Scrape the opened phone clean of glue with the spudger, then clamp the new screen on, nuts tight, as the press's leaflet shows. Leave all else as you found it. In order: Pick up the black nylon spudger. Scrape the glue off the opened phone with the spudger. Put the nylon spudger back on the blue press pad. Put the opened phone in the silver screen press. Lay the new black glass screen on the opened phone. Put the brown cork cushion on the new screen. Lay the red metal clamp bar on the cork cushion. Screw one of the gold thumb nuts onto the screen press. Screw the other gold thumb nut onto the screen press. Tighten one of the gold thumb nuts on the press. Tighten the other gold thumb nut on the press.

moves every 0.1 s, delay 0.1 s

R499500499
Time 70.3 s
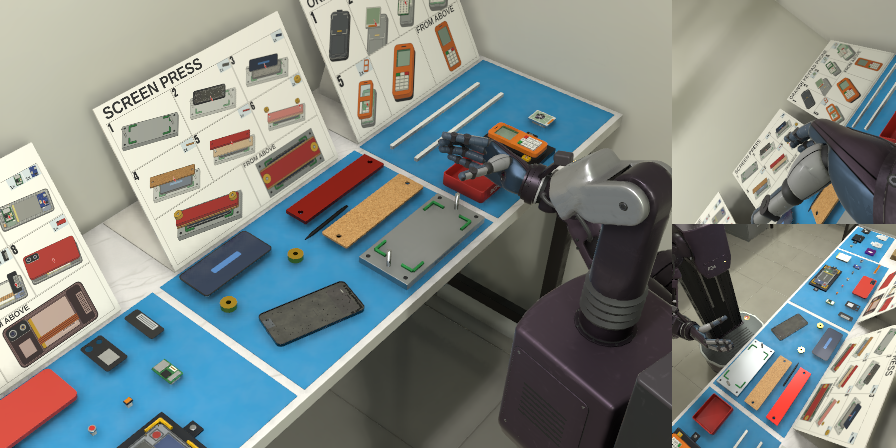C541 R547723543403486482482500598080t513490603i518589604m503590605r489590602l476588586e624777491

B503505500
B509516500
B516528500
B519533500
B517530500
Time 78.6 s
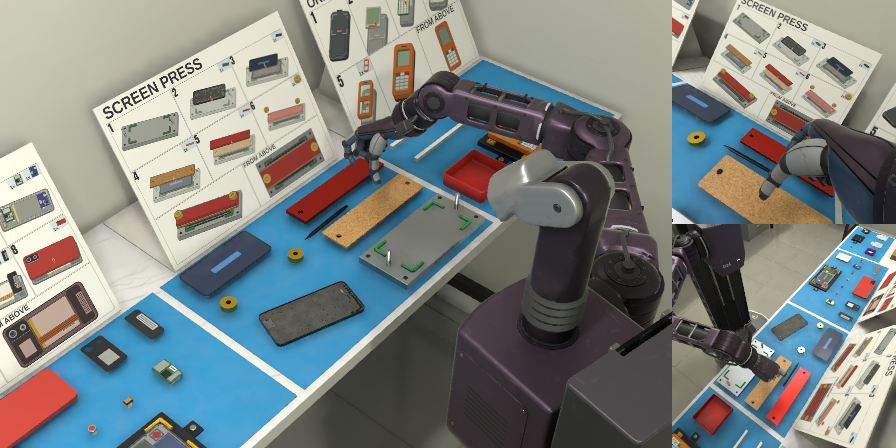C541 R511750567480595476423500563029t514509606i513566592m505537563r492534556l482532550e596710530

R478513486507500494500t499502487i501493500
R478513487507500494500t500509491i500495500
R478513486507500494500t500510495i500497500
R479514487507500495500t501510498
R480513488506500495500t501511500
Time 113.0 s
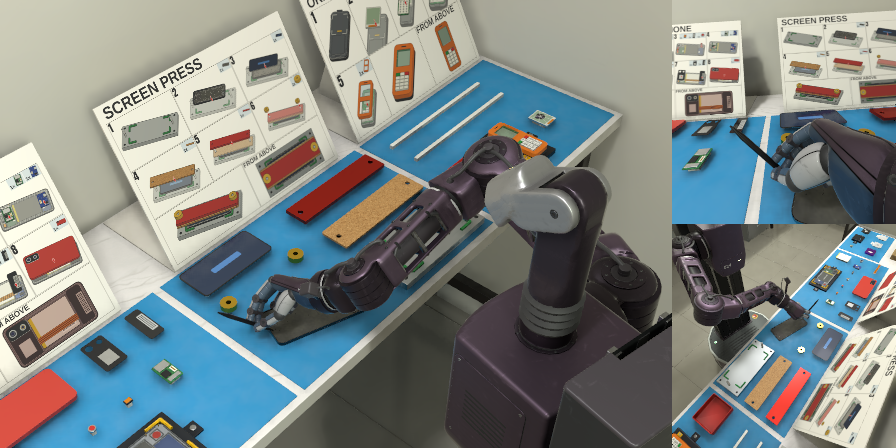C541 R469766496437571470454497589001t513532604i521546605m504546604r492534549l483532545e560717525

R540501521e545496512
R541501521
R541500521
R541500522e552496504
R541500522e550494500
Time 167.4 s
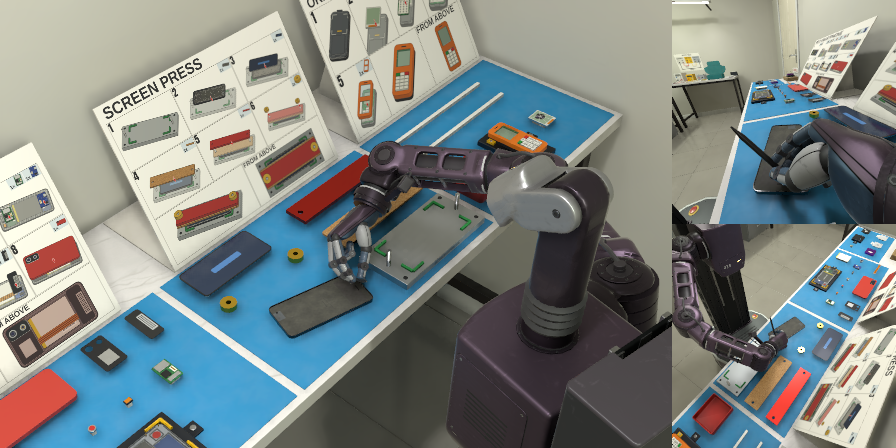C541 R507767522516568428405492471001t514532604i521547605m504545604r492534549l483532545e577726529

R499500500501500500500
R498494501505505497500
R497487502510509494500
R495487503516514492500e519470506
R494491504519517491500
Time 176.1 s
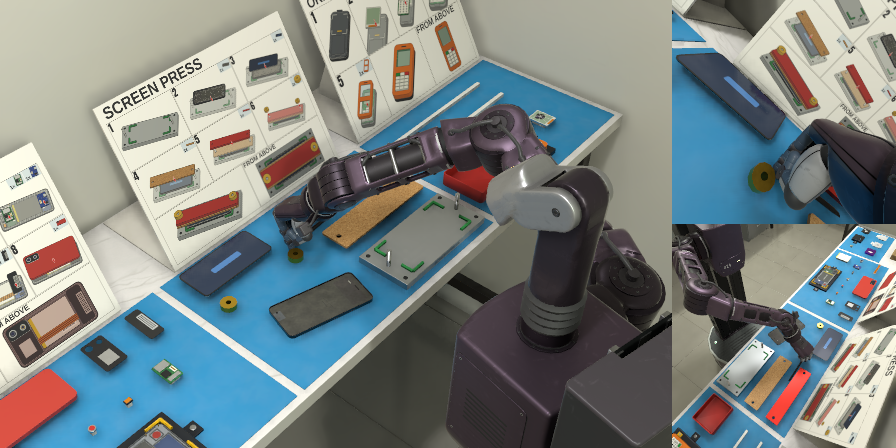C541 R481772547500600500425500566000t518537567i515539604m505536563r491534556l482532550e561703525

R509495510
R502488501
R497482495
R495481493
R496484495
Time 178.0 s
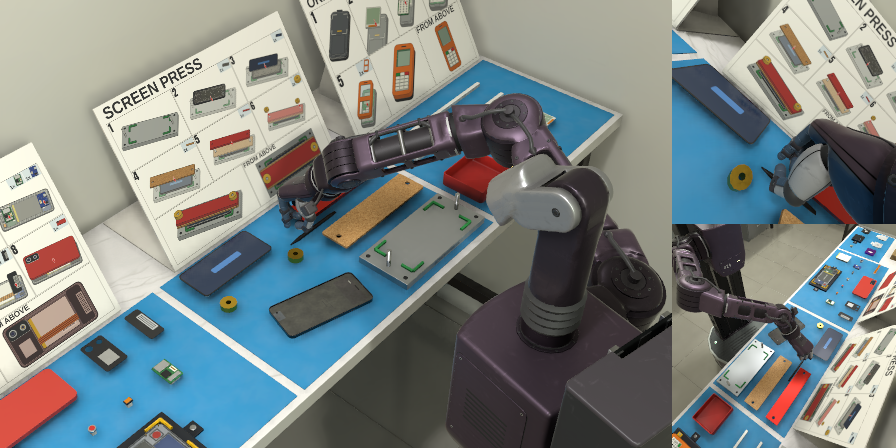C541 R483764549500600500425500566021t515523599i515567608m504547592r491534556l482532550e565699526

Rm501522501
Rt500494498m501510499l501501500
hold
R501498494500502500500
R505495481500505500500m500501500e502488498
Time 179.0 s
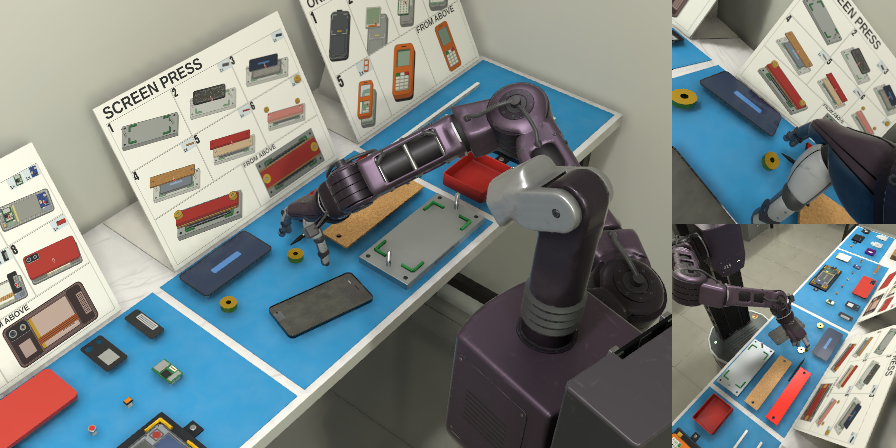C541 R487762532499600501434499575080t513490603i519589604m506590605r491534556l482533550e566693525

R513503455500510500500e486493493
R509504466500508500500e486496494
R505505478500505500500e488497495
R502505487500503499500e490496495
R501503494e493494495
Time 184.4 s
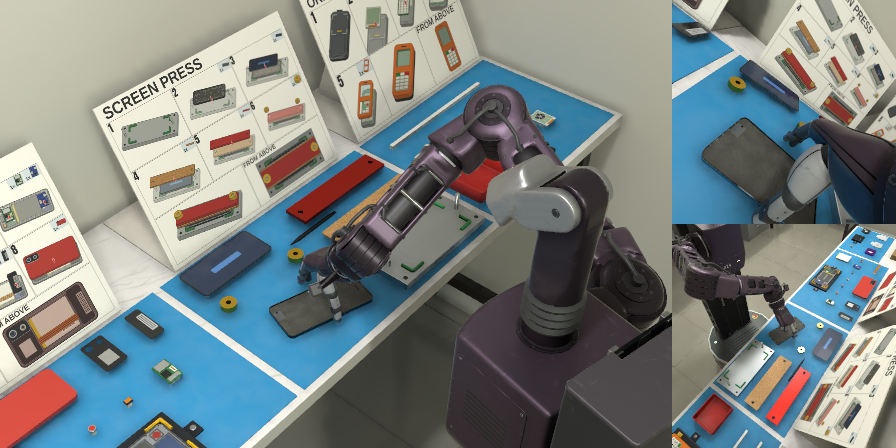C541 R493770512499600501447499585080t513490603i519589604m506590605r491534556l482533550e557692522

R500504498
R500501499
hold
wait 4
Rt500511502i500491501m500490500
Ri500488501m500487500
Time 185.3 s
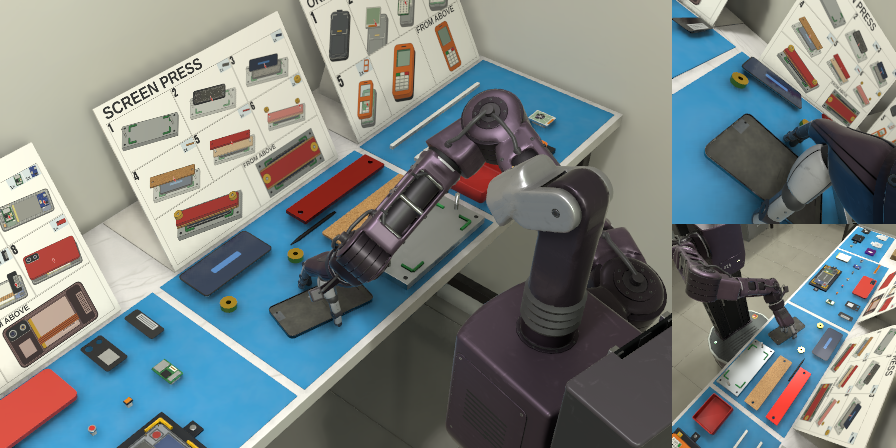C541 R493772512499600501447499585080t513490603i519589604m506589605r491534556l482533550e557694522

Rt500510501i500495500m500494500
Rt500503500
Rt500513501i500496501m500496500r500500498l500500499
Rt500521501i500490502m500489500l500500498
Rt501525500i500487502m500487500r500500497
Rl501500498
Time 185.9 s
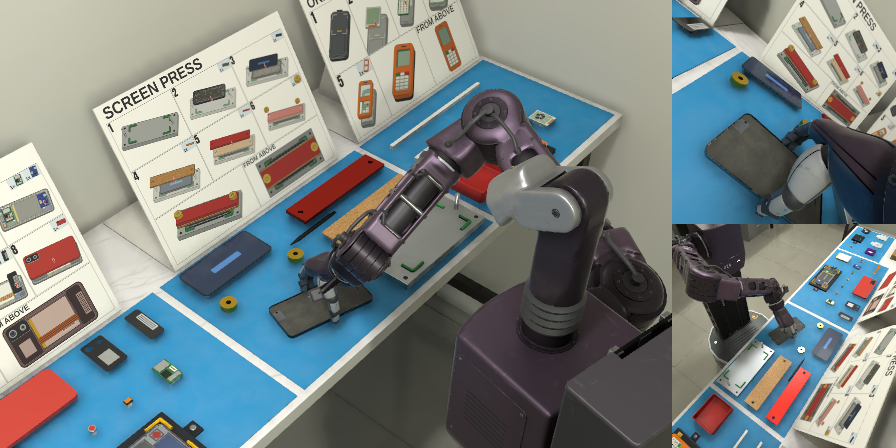C541 R493772512499600501447499585070t513499604i520582605m506582605r491534555l482533549e557694522

Rt501525500i499487501m499486500r500500498l501501498
Rt501525499r500500498
Rr500500498l500500498
R500499499
R500491499t501526499m500487499r500500498l500500498
R500479499500499500500e506485498
R505466503500497500500t501526499m500488499r500501498l500501498e518474499
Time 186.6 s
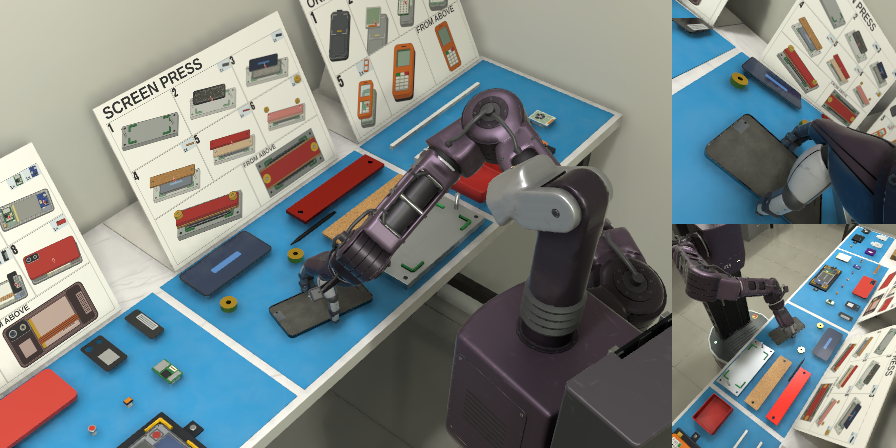C541 R493771512499600501447499585067t513500604i519580606m505579605r492533551l482534545e557693522

R512459510500494500500t499485500i501506499m500506501r500500504l500499504e531470501
R525467521500493500500e546478506
R524483519500495500500t499482500i501506499
R514497510r500500502
Rr500500502l500500501
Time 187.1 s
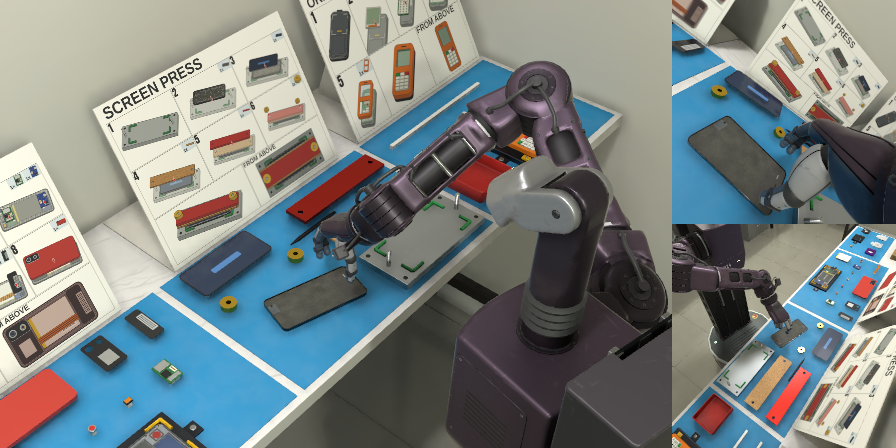C541 R501757519499600501440498580059t512504605i520576606m505576606r492533554l482533548e572683523

Rl501500501
R498501498t500494500i500506500m500506500l501500501
R490508497500502500500t500487499i500510500m500513500l500500501
R481515494500505500500l500500501
R477518493500506500500i500506499
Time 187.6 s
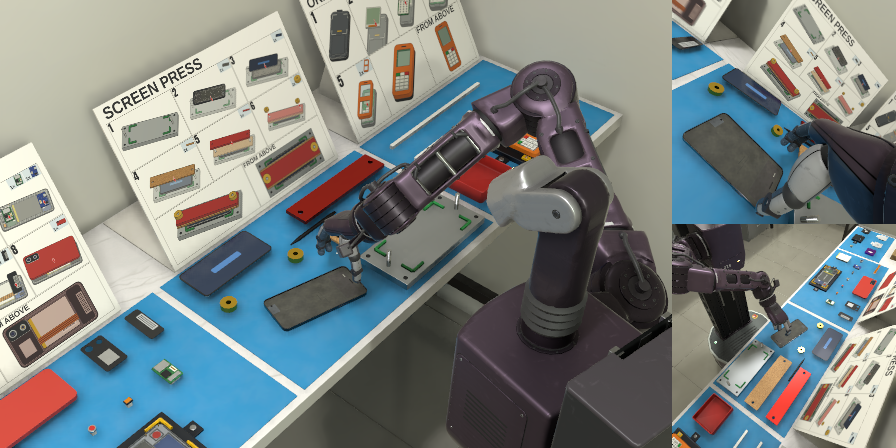C541 R501758519499600501440499580074t512496605i520583606m505582606r492533555l482533549e571684523

R481515494501505500500i500503499
R488510496
R493505497
R497502498500501500500
hold
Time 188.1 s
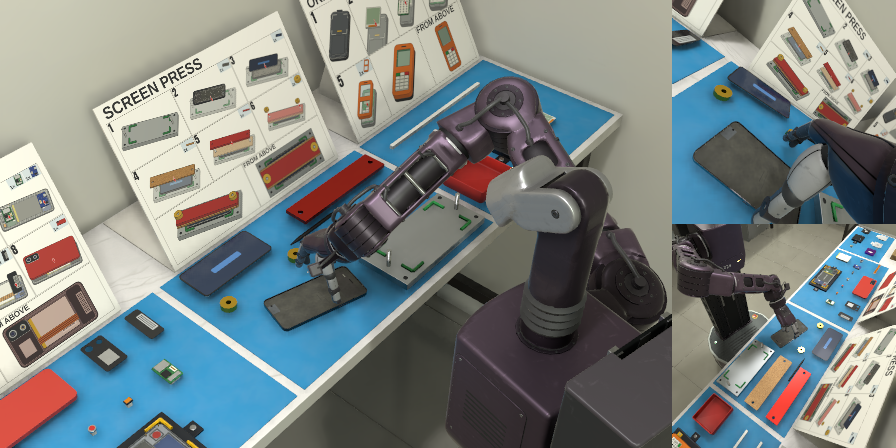C541 R492764517499600502446498584080t512489603i520589604m505589606r492533556l482533550e560689522

R499500499
hold
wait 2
R498509497
R496517495e490510499
R497519496e490511499
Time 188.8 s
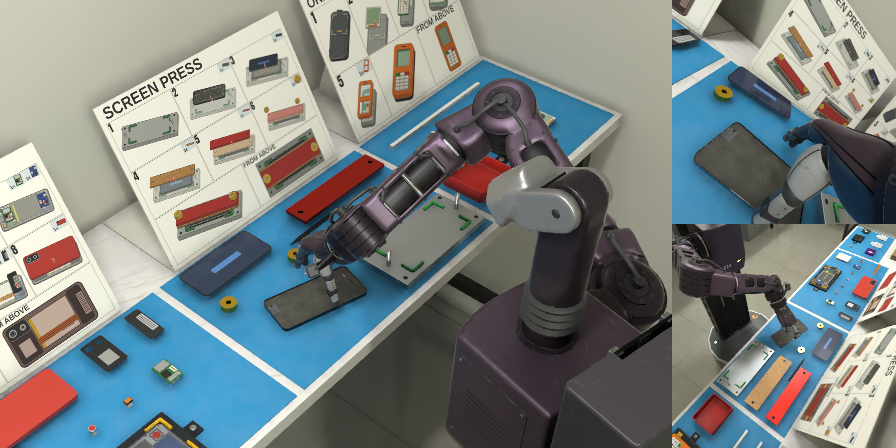C541 R492766517499600502446498584080t512489603i520589604m505589606r492533556l482533550e559690522

R498513498
R500508498
R500504499
hold
R500500499
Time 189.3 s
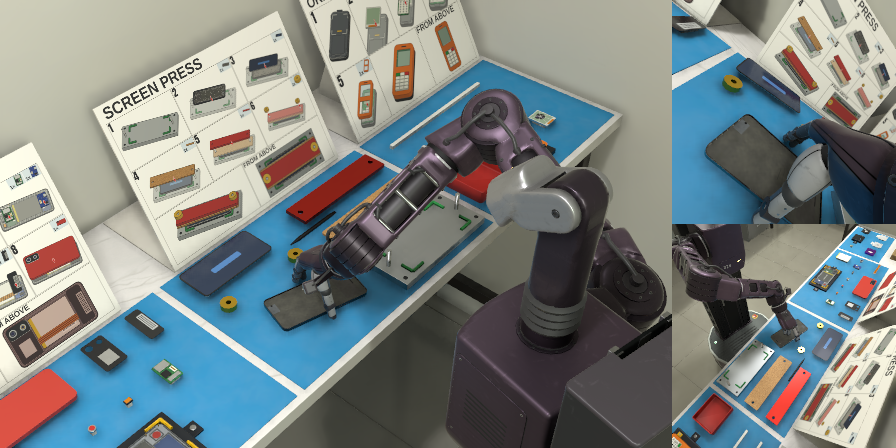C541 R491772516499600501446498584080t512489603i520589604m505589606r492533556l482533550e557694522

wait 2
Rt500509502i500488501m500489500
hold
Rt500508501i500495500m500490499
Rt501500500i500504500
Rt500508502i499497501m500498500r500500499l500500499
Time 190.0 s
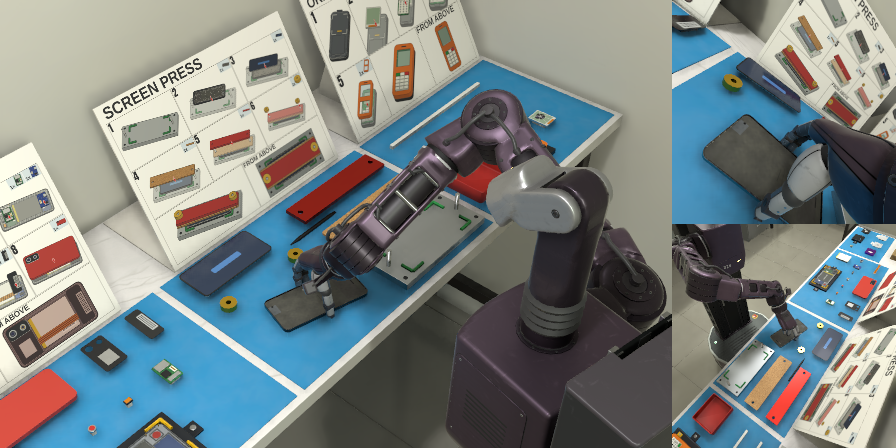C541 R491772516499600501446498584072t512495604i520580605m505580606r492533556l482533550e557694522

Rt500518502i499491501m500494500r500500498l500500498
Rt500527501i499486500m500490499r500500497l501500498
Rt500525501i500489500m500489499l501500498
Ri500488501r500500498l501501498
Rm500488500r500500498
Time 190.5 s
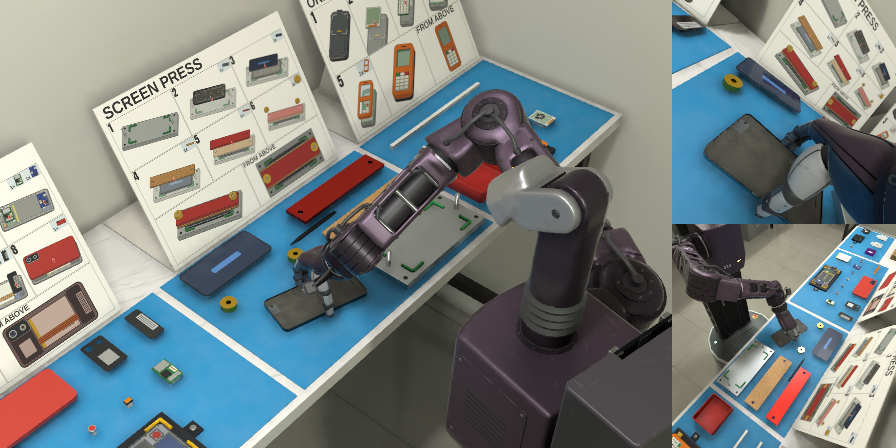C541 R491772516499600501446499584069t512497605i520580605m505580605r492533553l483533548e557694522

Rt501523501i499488501r500500498l500500498
hold
Rr500500498l500500498
R500498499
R500488499
R501476499500499501500r500501498l500501499
R506464503500496501500
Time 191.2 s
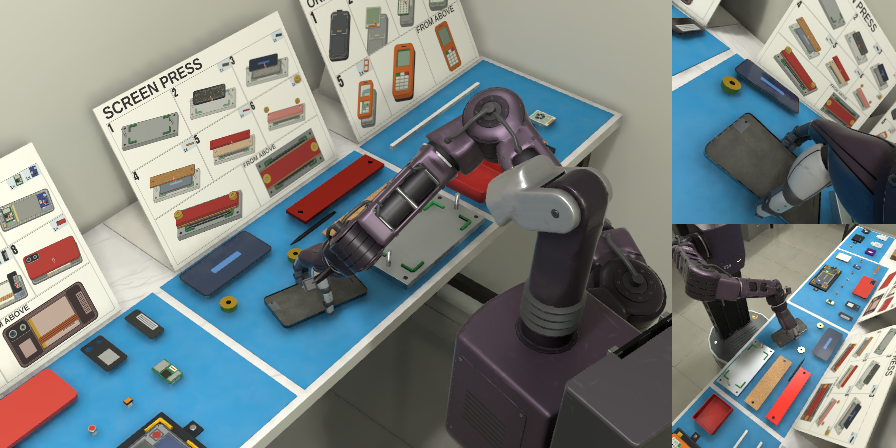C541 R491770516499600501446498584070t513497605i520580606m505580606r492533549l482533544e557693522

R515459510500494500500e532471501
R528469520500493500500e544478505
R539485528500494500500e554491509
R546496533500494500500e561504511
R547499534500494500500e566516510
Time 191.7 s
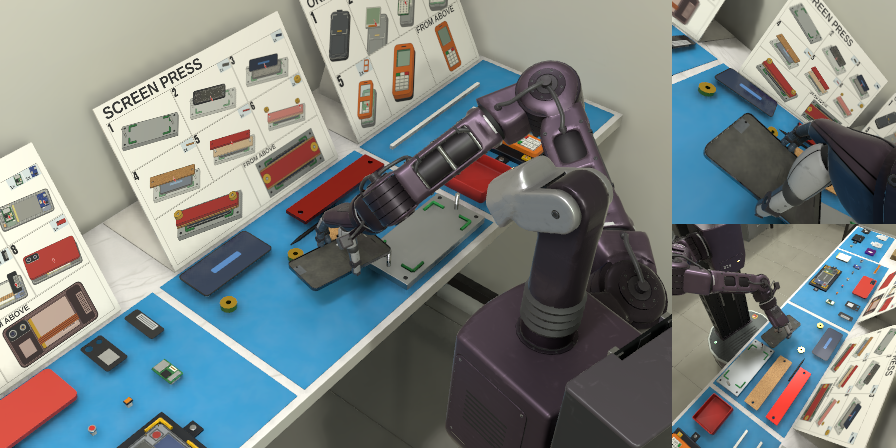C541 R503756525498600501438498579070t513497605i520580606m505580606r492534548l482534544e574684524

R547500534500494499500e567525507
R546500533500494499500e563524500
R546500533500494499500e559520494
R545500533501494500500e556521490
R540505529501494500500e546520489
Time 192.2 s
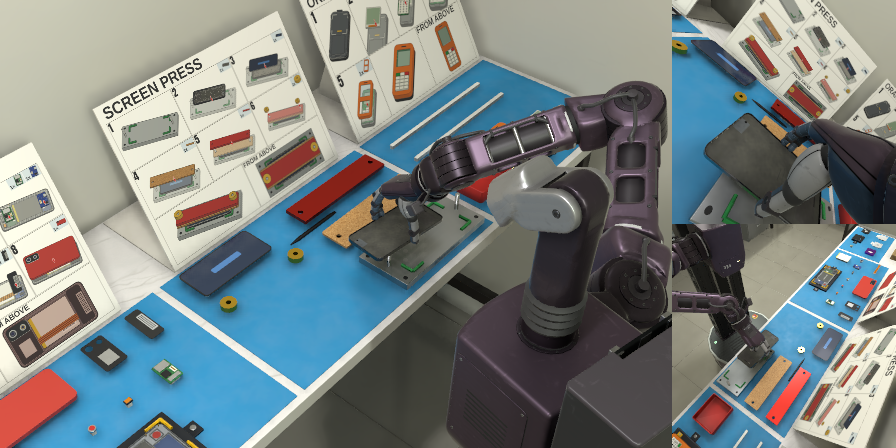C541 R527756542499600501430498572070t513497605i520580606m505580606r492534548l482534544e606693526

R532512524500495500500
R518518513500496499500
R506520504
R500516500501499500500e502511501
R500510499e501512501
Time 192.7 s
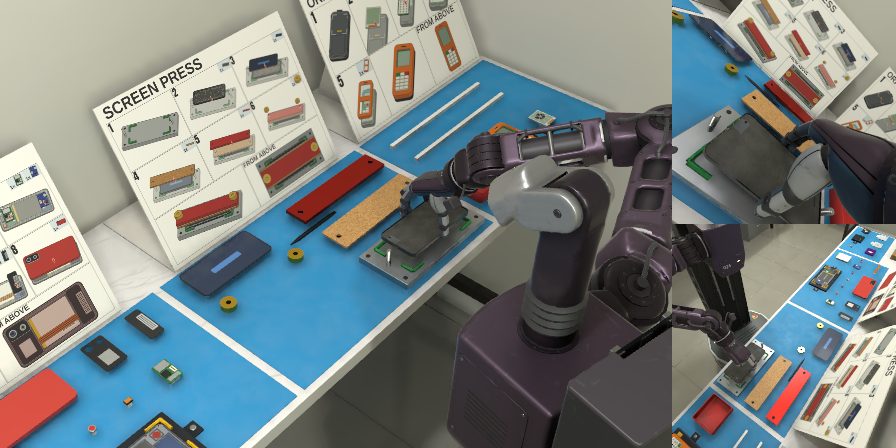C541 R538764551499600501426498567070t513497605i520580606m505580606r492534548l482534544e620701523

R500504499
hold
hold
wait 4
R499501499500499499500
R499503499500498498500
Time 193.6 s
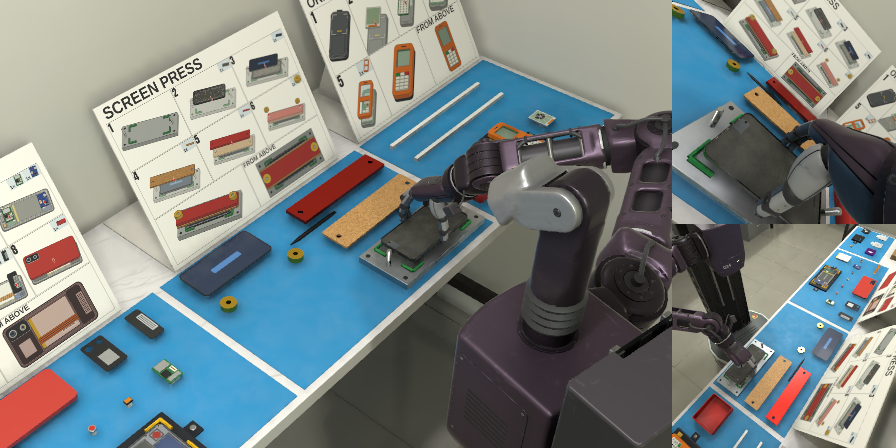C541 R538766551498600502425498567070t513497605i520580606m505580606r492534548l482534544e620704523

R499505499501499498500
R499505499
R499505499
R500505499
R500504499
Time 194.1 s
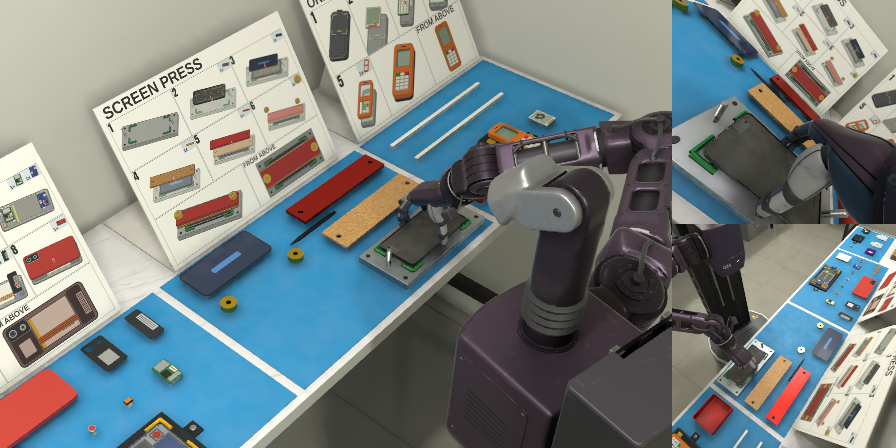C541 R537768551500600502425499566070t513497605i520580606m505580606r492534548l482534544e619704524

hold
R500499499
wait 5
Rt500514502i500492501m500492500r500501500
R500498499t500503500i500498500m500498500r500501500
Rt500499500i500502500m500502500r500499500
R500497499t500497499i500503500m500504500r500499500
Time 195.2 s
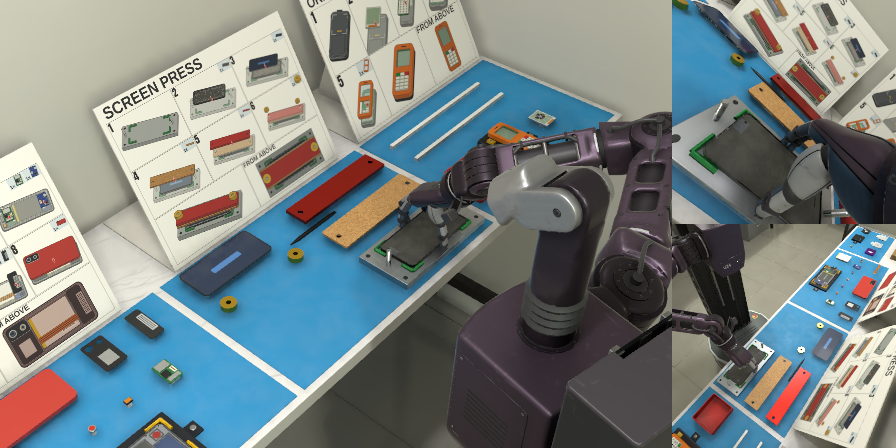C541 R537769551500600502425499566071t513496605i520580606m505580606r492535548l482534544e619705524

R499493499t500496499i500504500m500508500r500499501l500500501
R499489499t500495499i500504500m500508500r500500502l500498502
R499484499i500505499r500501504l500499504
R500482499m500501500r500500504
R500485499r500499503l501500502
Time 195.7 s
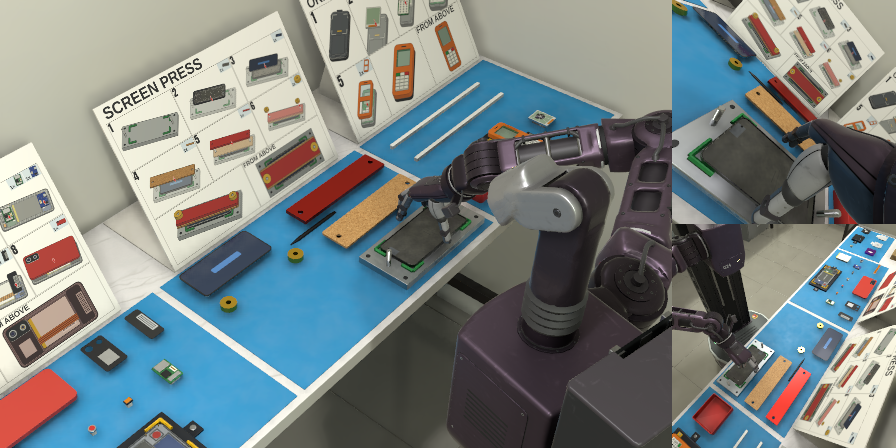C541 R537765551500600502425499566080t513490604i520587605m505589606r492534550l482533546e619703523

R500492499i500502499r500499502l501499502
R499497499r500500502
R499499499
Rl500500501
Rr499500501
hold
Rr500500501
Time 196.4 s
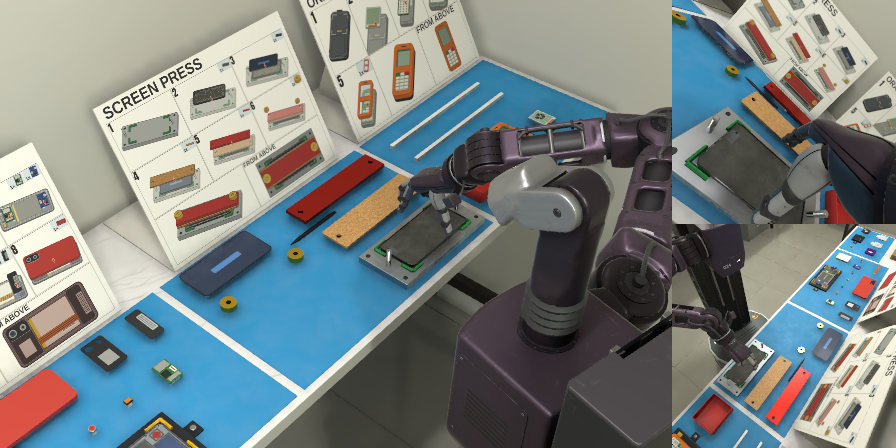C541 R537761551500600502425499566080t513490603i520585606m505589606r491533555l482532550e620702523

hold
R489495497t500503501i500501500m500499500
R470488493t500508502i500498500m500497500r500501498l500501499
R453486490t500502501i500501500m500499500r500501500l500501500e458485513
R445491489t500498499i500503499l500500501e449487513
R444497489t500496499r500500501e447490510
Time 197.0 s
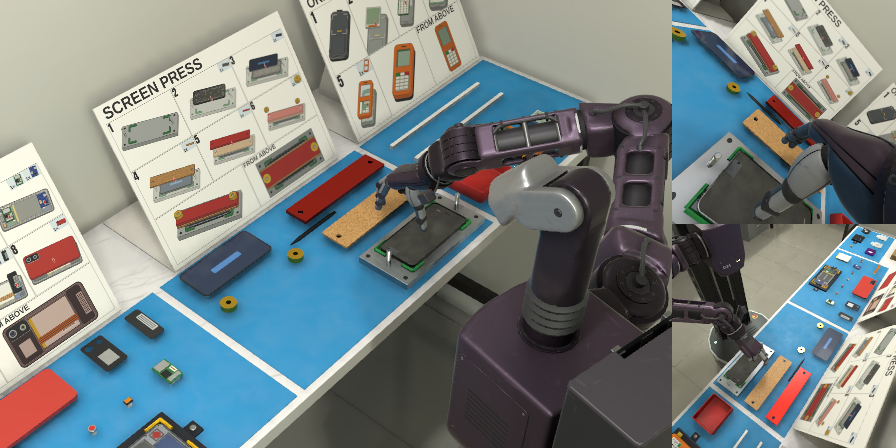C541 R525757548501600502425499566079t513494605i520585606m505587606r492534555l482533549e611699526

R444500489500500501500
R444499489
R444499488
R443499488500500501500
R443499488e446502493
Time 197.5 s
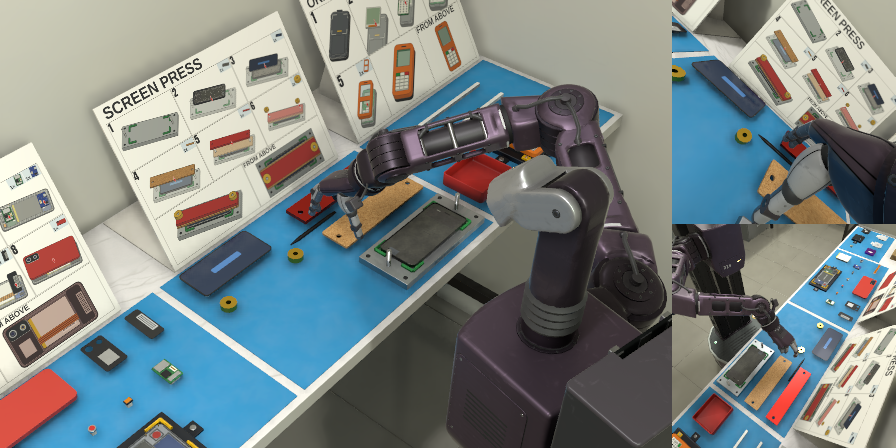C541 R497757543500600502425499566080t513491604i520588605m505587606r492534556l482533550e583697529

R444499488e447502489
R444499488e446504485
R444501489e447508481
R444502489500500501500e446511477
R450507490
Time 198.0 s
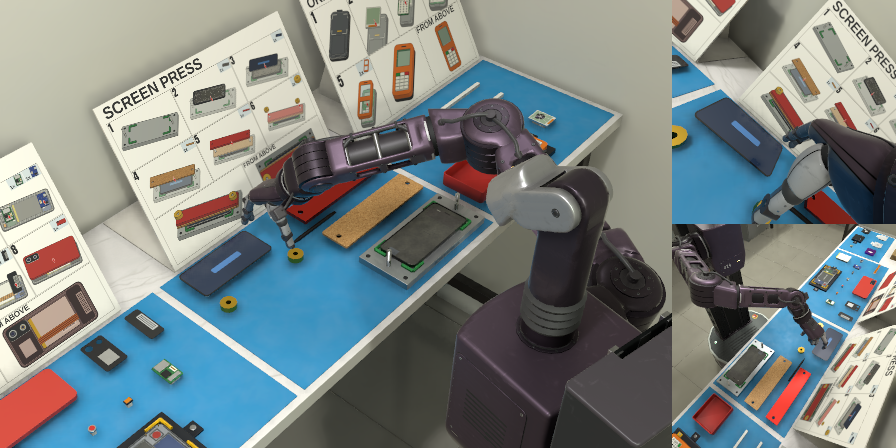C541 R469757538500600501425499566080t513491604i520588605m505587606r492534556l482533550e556699523

R460513492
R473515495
R484512497
R493506499
hold
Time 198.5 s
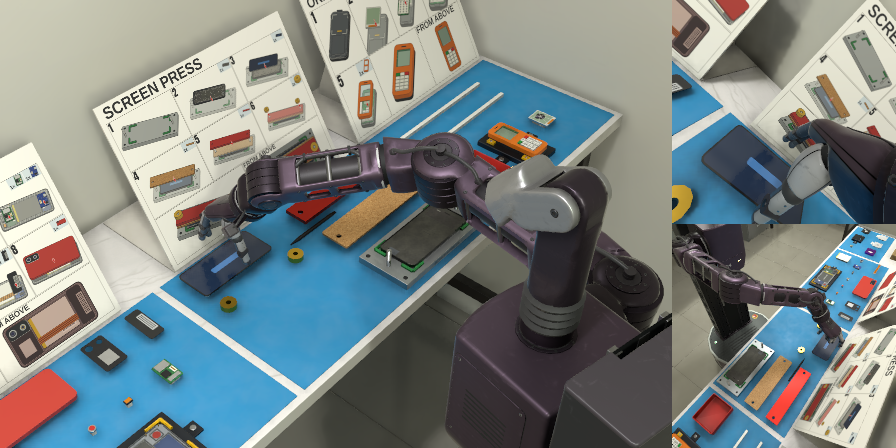C541 R453763535500600501425499566080t513491604i520588605m505587606r492534556l482533550e538706513

R500500500
hold
R500500499
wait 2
R501509499
R502517499501500501500
R501519499
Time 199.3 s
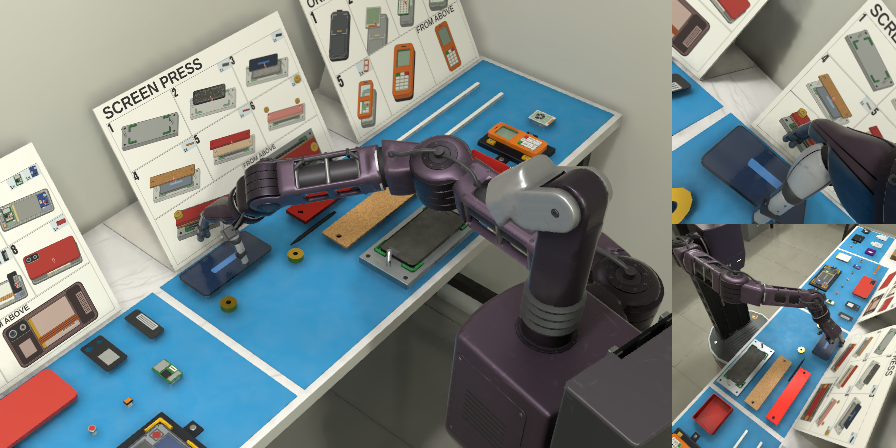C541 R453764535499600501425499566080t513491604i520588605m505587606r492534556l482533550e538708513

R500513499
R500507498
R500503499
hold
R500501499
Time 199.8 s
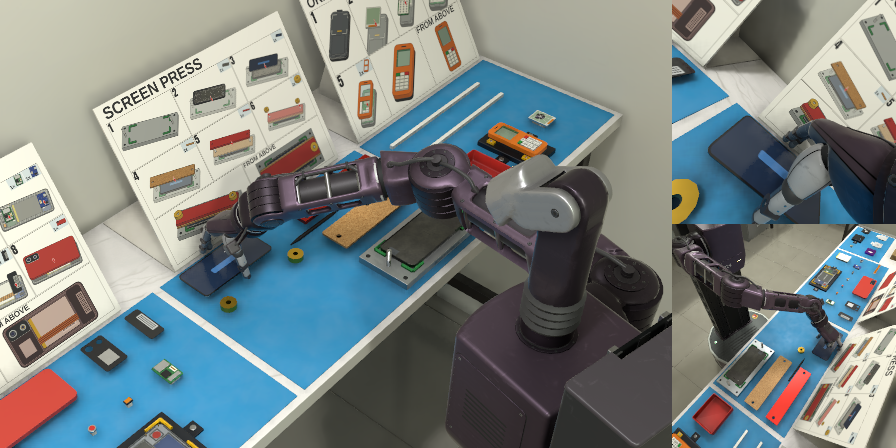C541 R453770535498600502425498566080t513491604i520588605m505587606r492534556l482533550e538711513

hold
hold
hold
Rt500513501i500487501m500489500
hold
Rt500508500m500490500
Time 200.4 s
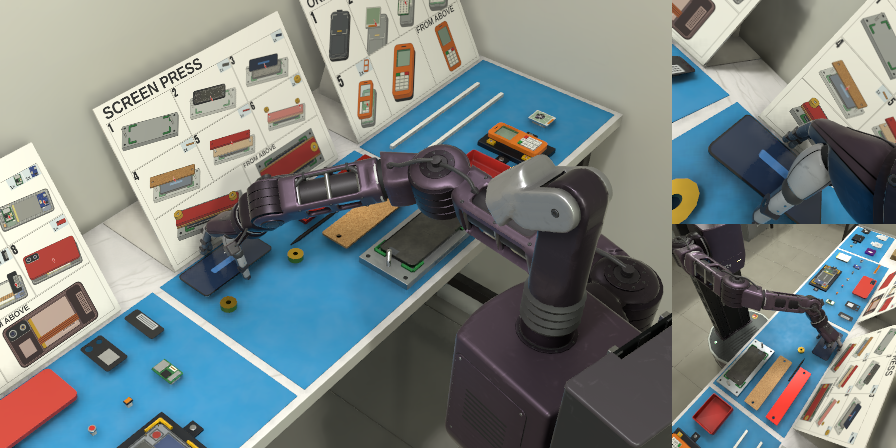C541 R453771535498600502425498566078t513494605i520584606m505585606r492534556l482533550e538711513

Rt500499500i500502500m500501500
Rt500505501i500501500m500500499r500500499l500500499
Rt500512502i499498501m500498500r500500497l500500498
Rt500513501i499495500m500495499l501500498
Rt500510501i500494501m500494500l501501498
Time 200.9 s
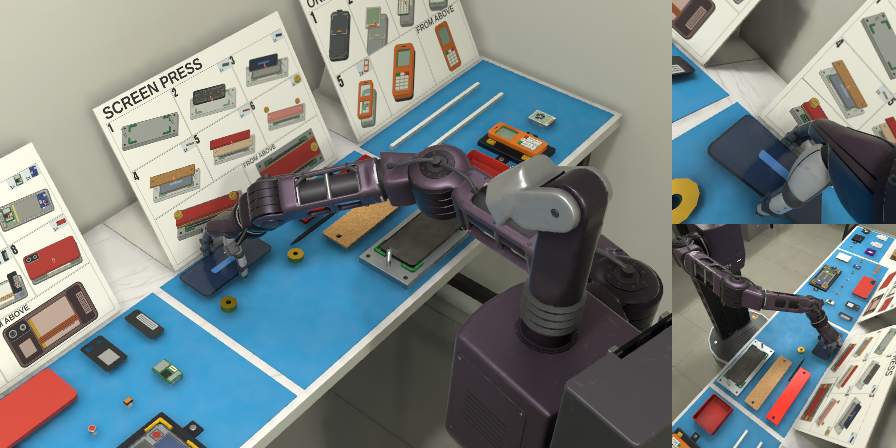C541 R453771535498600502425498566068t513499605i520580606m506580605r492534554l482533549e538711513

Rm500493500r500500498l501501498
Rr500500498
Rr500500498l500500498
hold
Rm500495500r500500498l500500498
R500497499
R500488499r500500498l500500498
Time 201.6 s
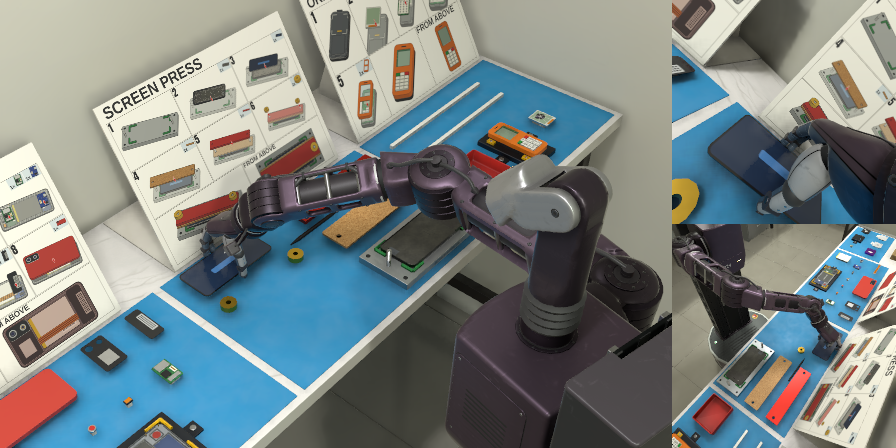C541 R453771535498600502425498566067t513499605i520579606m506579605r492534550l482533545e538711513

R503477499
R514468501e515474510
R527467504t501510501r499501499l500501499
R542477508
R553489509
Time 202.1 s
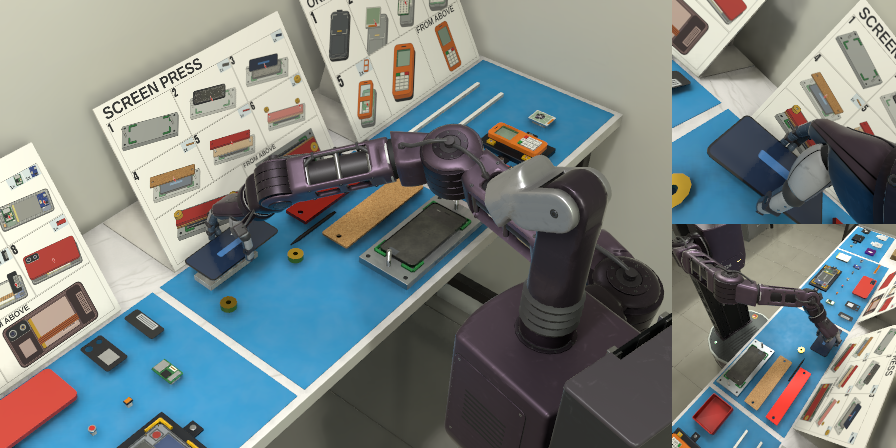C541 R458760535498600502425497566067t513499605i520579606m506579605r492534548l482534543e544703516

R558498510
R559500510m499495500r500501499l500501500
R558500509e555493515
R558500509499500499500e554492510
R558500509
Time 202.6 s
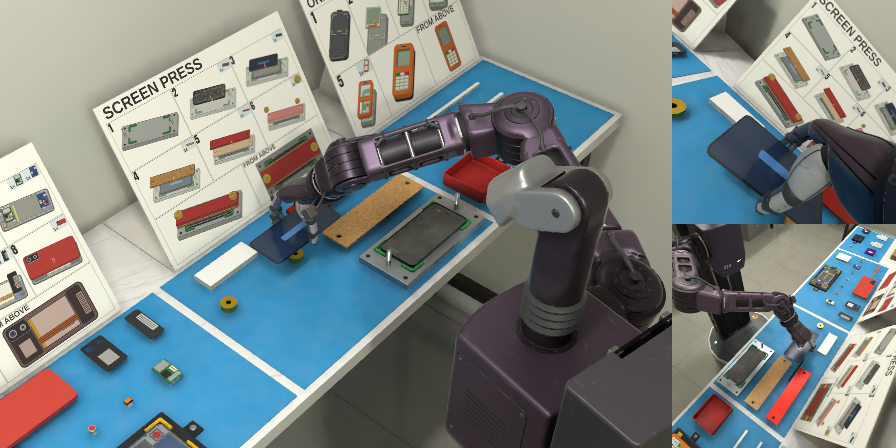C541 R486758541498600502425497566067t513499605i520579606m505579605r491536547l482535543e570698527

R559500510
R559499510
R558500510
R558500510e557504491
R557501510e556505487
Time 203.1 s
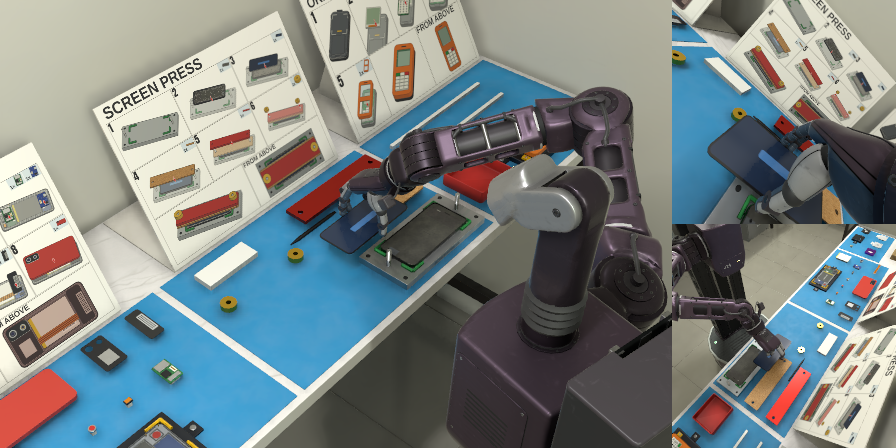C541 R514758546498600502425497566067t513499605i520579606m505579605r491536547l482535543e599698528

R552504508e550507485
R543510506t499510500m500495500
R527516504500501499500
R511520501
R501516500
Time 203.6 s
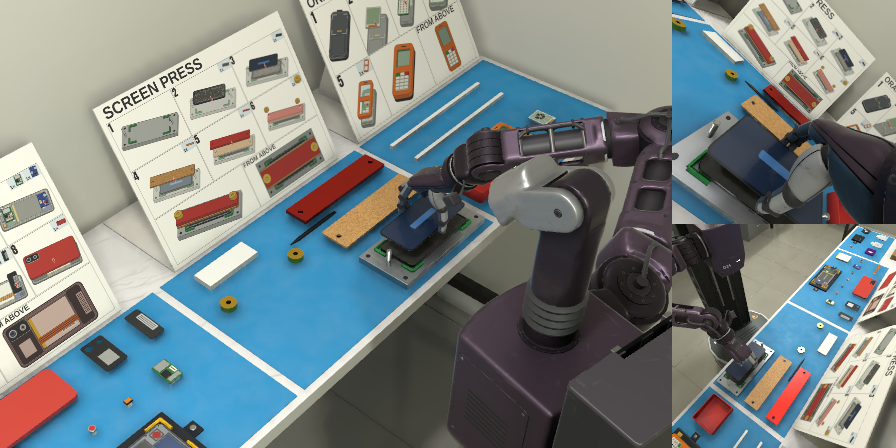C541 R538761550498600502425498566067t513500605i520579606m505579605r491536547l482535543e620702522

R499510499
hold
R500501499
hold
R499500499
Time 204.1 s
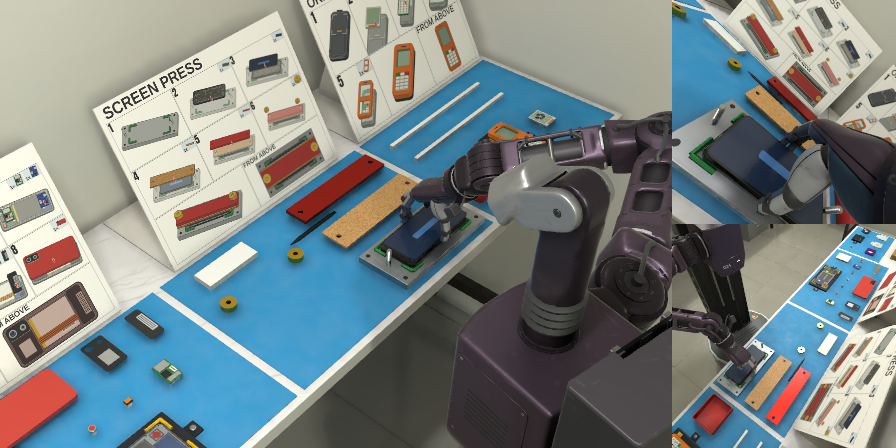C541 R538766551499600501425498566067t512499605i520579606m505579605r491536547l482535543e620704523

hold
hold
Rt501510501i499495500
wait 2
R500500499500500501500
R499501499
